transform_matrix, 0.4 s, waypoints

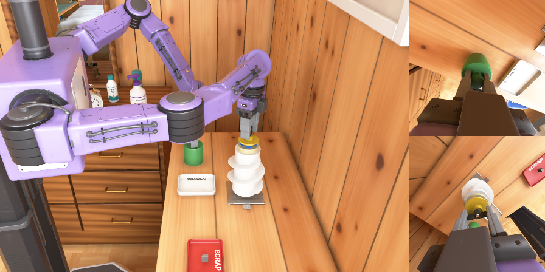R 594 -3 247, 0 0 -100, -68 -73 0, 43. L 455 218 89, 0 -1 -100, 8 -100 1, 28. Camera 284 -879 795, 16 84 -52, 98 -19 0
right matrix: 0.733 -0.680 0.003 0.594 -0.680 -0.733 -0.002 -0.003 0.003 -0.001 -1.000 0.247; gripper: 0.043
left matrix: 0.997 0.083 0.001 0.455 0.083 -0.997 -0.005 0.218 0.001 0.005 -1.000 0.089; gripper: 0.028

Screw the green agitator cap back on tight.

right matrix: -0.304 -0.953 -0.001 0.594 -0.953 0.304 -0.003 -0.003 0.003 -0.001 -1.000 0.246; gripper: 0.033
left matrix: 0.996 0.088 -0.001 0.456 0.088 -0.996 0.000 0.218 -0.001 0.000 -1.000 0.089; gripper: 0.000
